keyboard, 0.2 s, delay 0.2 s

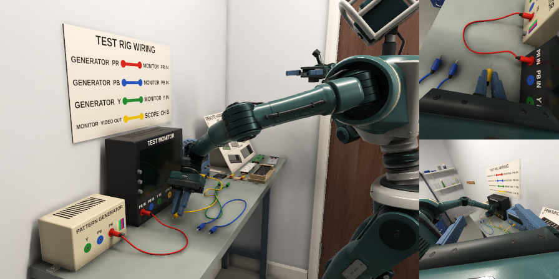R 381 -39 1290, -83 7 -56, -56 0 83, 110. L -96 391 852, -25 76 -59, -92 1 40, 11. Base. Camera 427, 0 19 98, 100 -1 0

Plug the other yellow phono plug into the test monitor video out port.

L> d6 r18 w18 e12 x11
